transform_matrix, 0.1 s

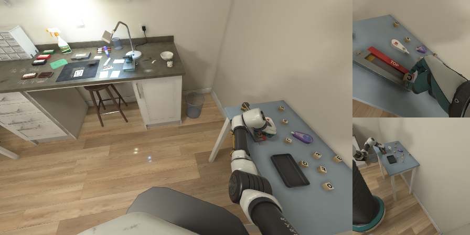R 606 -287 880, 5 -10 -99, 46 -88 12, 12, tips 15 28 124, 15 64 125, 6 45 63, -10 43 56, -22 42 51. Base. Head 18 50. Camera 68 21 1519, 61 20 -77, 31 -95 0
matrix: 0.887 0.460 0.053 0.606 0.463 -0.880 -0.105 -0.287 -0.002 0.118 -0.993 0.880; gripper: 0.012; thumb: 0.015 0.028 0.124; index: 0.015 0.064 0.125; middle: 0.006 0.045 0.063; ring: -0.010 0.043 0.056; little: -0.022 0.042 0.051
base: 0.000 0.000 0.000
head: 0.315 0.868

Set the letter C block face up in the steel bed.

matrix: 0.886 0.463 0.011 0.607 0.463 -0.886 -0.039 -0.289 -0.008 0.040 -0.999 0.875; gripper: 0.000; thumb: 0.016 0.041 0.121; index: 0.017 0.050 0.121; little: -0.021 0.041 0.052
